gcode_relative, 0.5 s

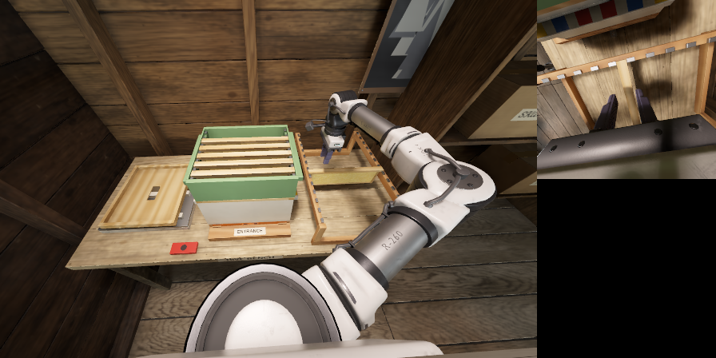R 769 -258 248, -1 1 -100, 100 0 -1, 32. Base. Camera 248 -4 733, 65 -4 -76, -5 -100 0

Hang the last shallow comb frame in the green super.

G91 G1 X-0.3 Y-6.5 Z-13.9
